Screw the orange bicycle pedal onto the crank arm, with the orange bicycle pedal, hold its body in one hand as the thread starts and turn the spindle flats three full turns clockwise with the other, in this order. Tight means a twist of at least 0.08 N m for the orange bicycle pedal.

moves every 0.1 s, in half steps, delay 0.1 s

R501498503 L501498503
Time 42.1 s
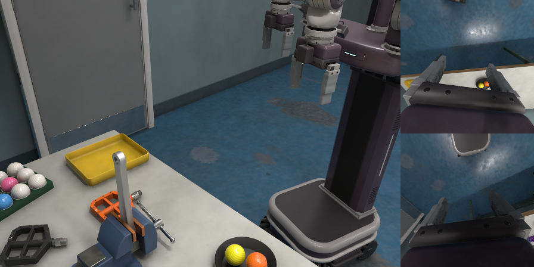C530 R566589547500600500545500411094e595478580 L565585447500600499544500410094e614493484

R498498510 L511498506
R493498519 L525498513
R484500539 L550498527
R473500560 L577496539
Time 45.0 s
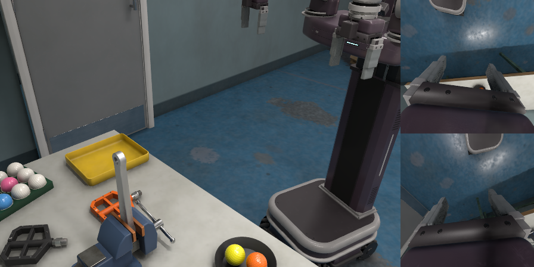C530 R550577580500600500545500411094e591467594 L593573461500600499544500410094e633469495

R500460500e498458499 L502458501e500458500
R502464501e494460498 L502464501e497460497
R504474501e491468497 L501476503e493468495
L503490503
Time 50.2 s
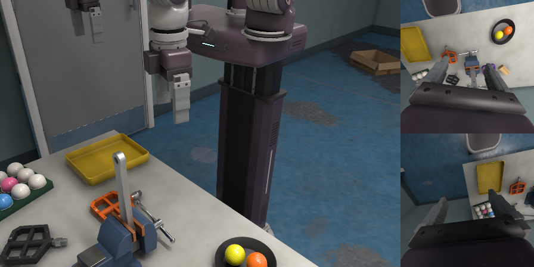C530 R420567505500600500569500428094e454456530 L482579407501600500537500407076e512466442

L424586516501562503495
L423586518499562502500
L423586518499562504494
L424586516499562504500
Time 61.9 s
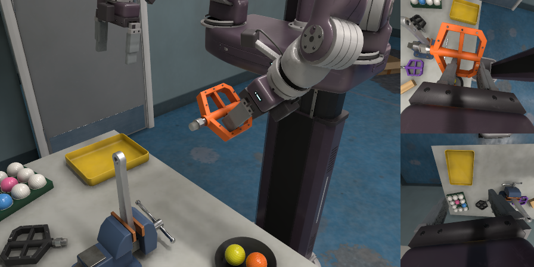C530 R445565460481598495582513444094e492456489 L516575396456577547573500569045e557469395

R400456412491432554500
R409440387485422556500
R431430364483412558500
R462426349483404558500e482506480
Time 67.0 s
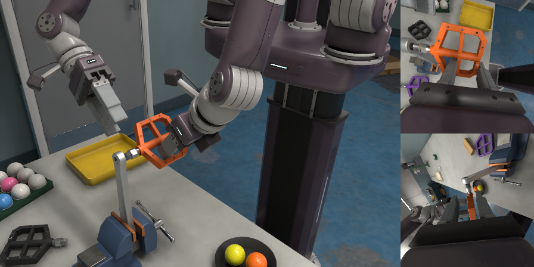C530 R460577393553564444456577546041e464491459 L485593399456577546572500569045e534487393

L497496497
L497498497
L502498501
hold
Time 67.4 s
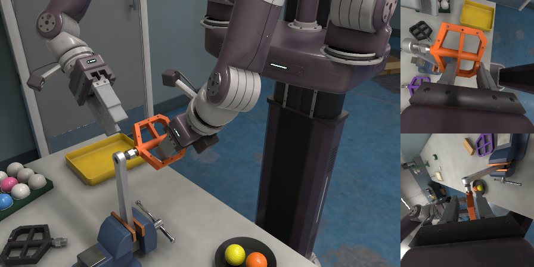C530 R460577393553564444456577546041e464491459 L484593398456577546573501569045e534487393

hold
hold
hold
hold
R502500501500500500496 L501496503
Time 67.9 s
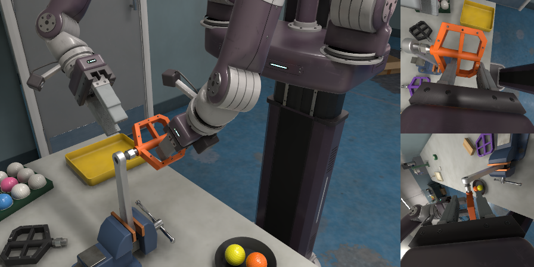C530 R460577393553564444456577546041e464491459 L484593398456577546573501569045e534487393

R508506496 L501496503502498501500
R515514488500500500496
R522526480
R528534472
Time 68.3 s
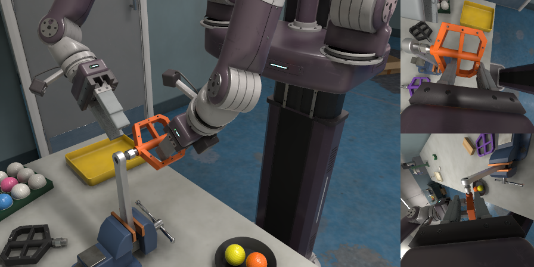C530 R462580391553564444456577546033e465493457 L484593398456577546573501569045e534487393

R529532473
R526528476499500502497
R520520482
R515512488
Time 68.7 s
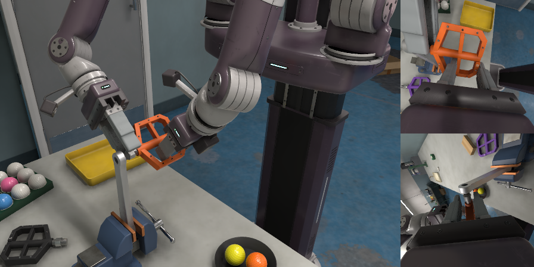C530 R468587385553564445455577546030e467498452 L484593398456577546573501569045e534487393

R508506496
hold
hold
hold
R499496504
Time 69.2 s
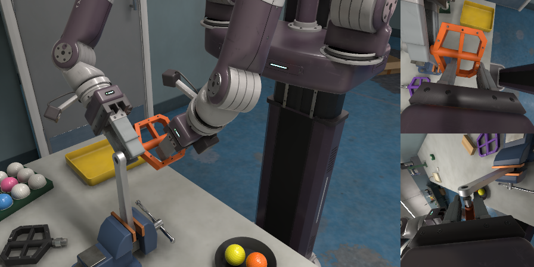C530 R469588383553564444455577546030e467500451 L484593398456577546573501569045e534487393

R496494505
R494492504500500500497
R494492504500500500497
R497494503
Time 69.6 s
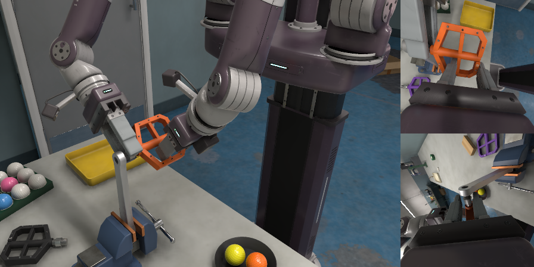C530 R468587384553564445455577546027e467499451 L484593398456577546573501569045e534487393

R497496501
R496498499
R496498499
R501498503
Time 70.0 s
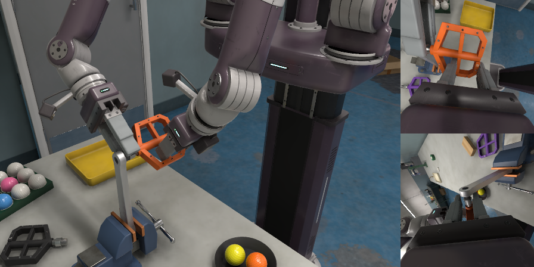C530 R467587384553564445455577546027e467500451 L484593398456577546573501569045e534487393

L501498503
hold
hold
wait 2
R504498501500500500497
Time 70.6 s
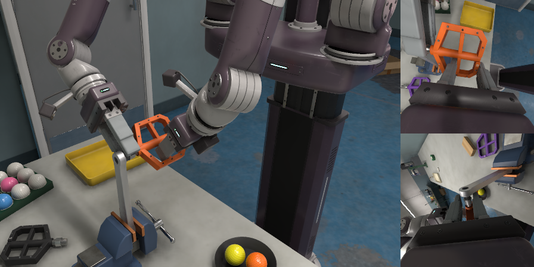C530 R467587384553564445455577546027e467500451 L484593398455576547573501569045e534487393

R506500500500500500473
hold
hold
hold
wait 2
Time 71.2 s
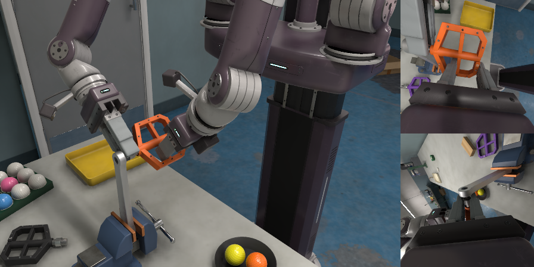C530 R467588384553565445455576547017e467500451 L484593398455577546573501569045e534487393

R506496500486500486500
R506496500473500475500
R506496500466500466500
R506494500461502462500
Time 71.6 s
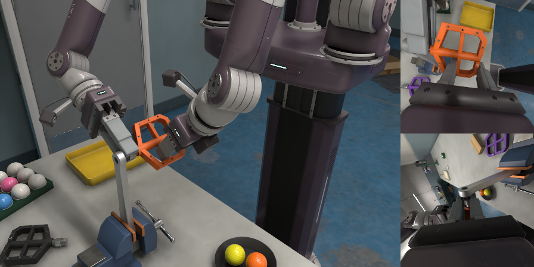C530 R467587384560549437466587535017e464504452 L484593398456577546573501569045e534487393

R504494500456502458500
R504494500453500455500
R504494501454500457500
R504494501459502461500
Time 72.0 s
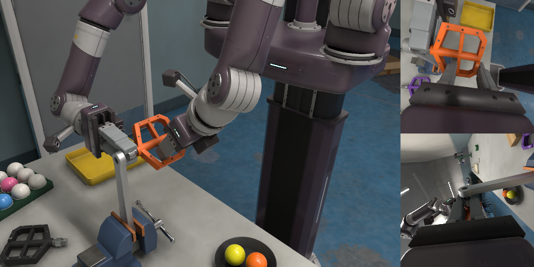C530 R467587383569504428498600503017e457527453 L484593398456577546573501569045e534487393

R504494501466502466500
R503494503472500472500
R503496503482500485500
hold
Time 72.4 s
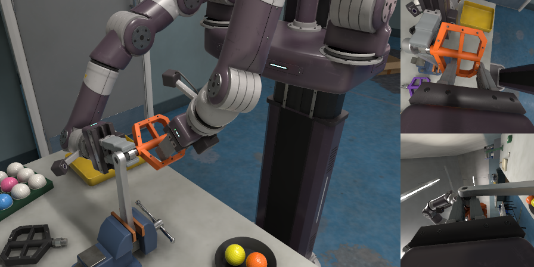C530 R467586383566470431521595479017e460549454 L484593398455577547573501569045e534487393

hold
R503496503500500500515
R503496503500500500513
hold
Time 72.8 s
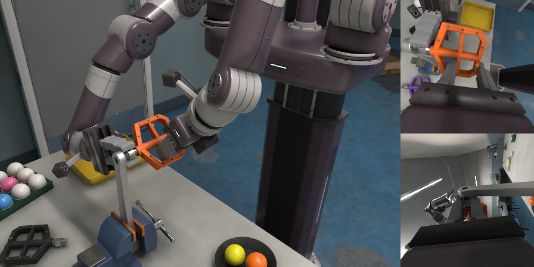C530 R467586383566469431522595478031e460552454 L484593398455576547573501569045e534487393

hold
R502498501503500503500
R502500501520500520500
R504500501539500540500
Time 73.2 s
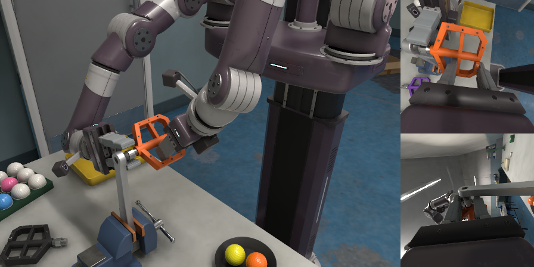C530 R468586383566473430519596481030e460551454 L484593398455576547573501569045e534487393

R504502501553498558500
R503504503564496569500
R502504505574494577500
R502506507579494580500
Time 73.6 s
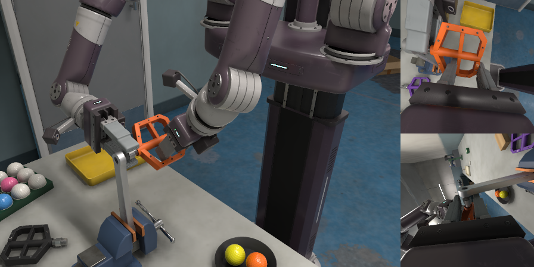C530 R468588383565532431476595521030e459520453 L484593398455576547573501569045e534487392

R499504508578494578500
R497500509574496572500
R493498506564498562500
R493496502553500552470
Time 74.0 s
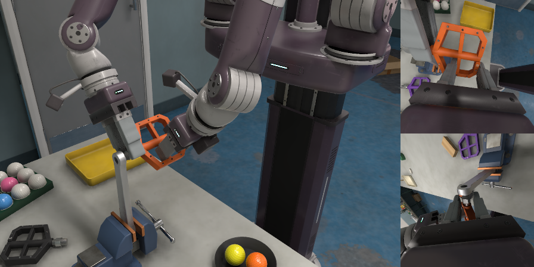C530 R468588385533588467435547560030e475493448 L484593398455576547573501569045e534487393

R496496500532500533500
hold
R497498501
R497498501494496498500
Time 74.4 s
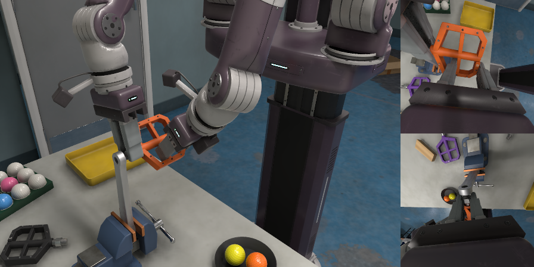C530 R467588385515598485430521568018e483491443 L484593398455577546573501569045e534487393

R500500500477496481500
R503498499458496463500
R503496499442496449500
R503492499432498441500
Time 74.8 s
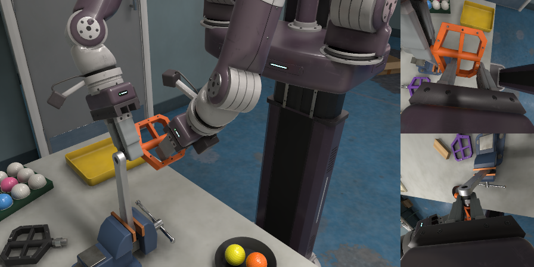C530 R468588384535587465437549560018e478492447 L484593398456577546573501569045e534487393

R500490500424498435500
R497486501419498431500 L501498503
R494486504421500432500
R491486507425502438500 L502496501
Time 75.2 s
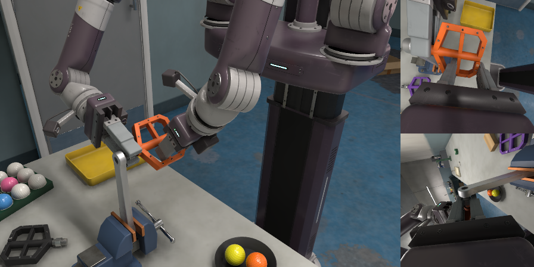C530 R469588383567528431478596518019e461513452 L484593398456577546573501569045e534487393

R491490507435502446500
R490494509448502457500
R490498511466502477500
R492500510485504494515
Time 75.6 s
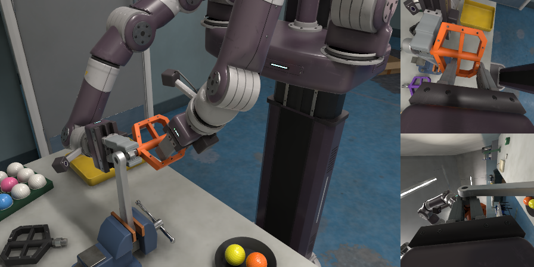C530 R469586383566471431517596477018e460547454 L484593397456577546573501569045e534487393

R492500510495504502512
hold
hold
hold
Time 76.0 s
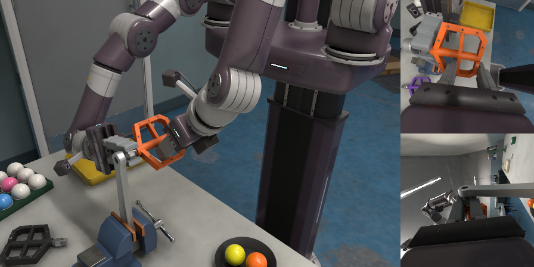C530 R469586383565470431519595476018e461551454 L484593398456577546573501569045e534487393

hold
R498500506500500506500
R503500499518500520500
R503500497539500538500
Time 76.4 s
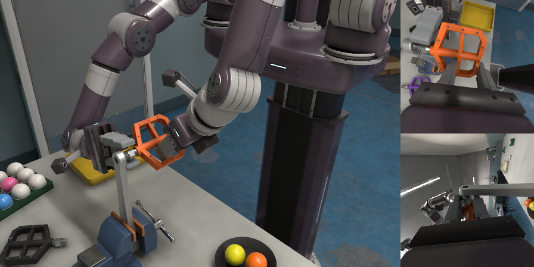C530 R467587384566473430515596477030e460551454 L484593398456577546573501569045e534487392

R504500501556498555500
R503502503568496564500
R503504503578496572500
R502506505584496578500
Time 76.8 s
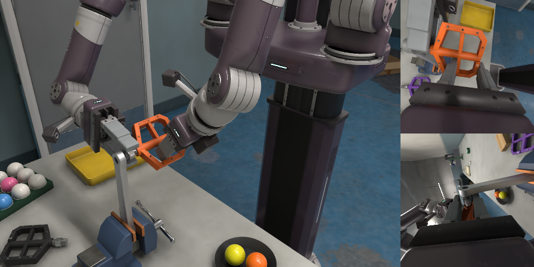C530 R468587384565532431474595519030e459520454 L484593398456577546573501569045e534487393

R502504507581496575500
R497500508574498570500
R494498504564498564500
R495496502553498554470
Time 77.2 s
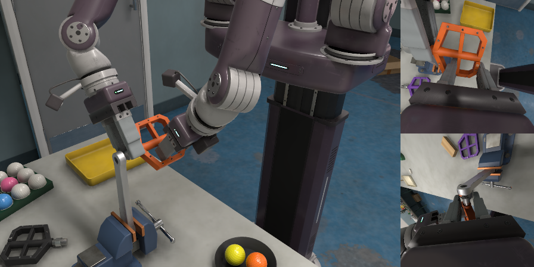C530 R468588385533589467435546560030e475493449 L484593398456577546573501569045e534487393

R496496500531500533500
hold
R497498503503500503500
R497500501498498499500
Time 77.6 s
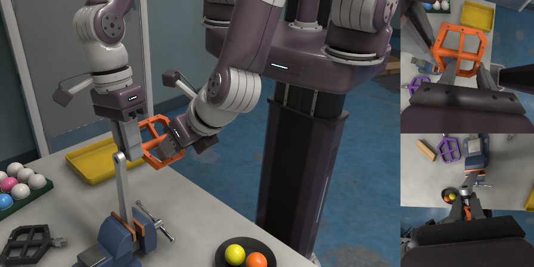C530 R467588385515598484429522567019e483491444 L484593398456577546573501569045e534487393

R500500500479496482500
R503498499457496461500
R504496500442496449500
R503492499434496441500
